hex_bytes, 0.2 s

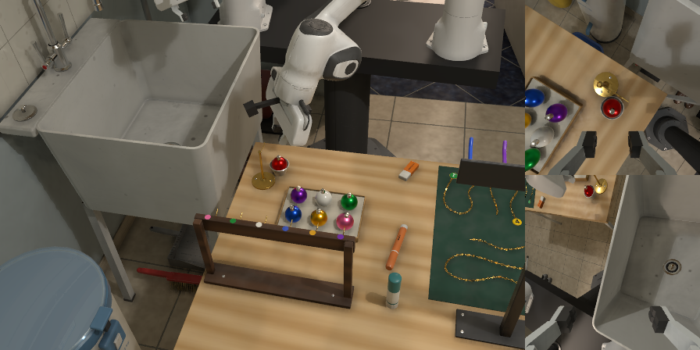R -241 755 1363, 29 89 -34, -95 31 1, 80. L -46 912 1029, -35 93 -11, -29 0 96, 34. Camera 1041, -7 71 70, 100 10 0

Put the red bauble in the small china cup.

8017FE8018008007FF00080C80178D8098097FA931
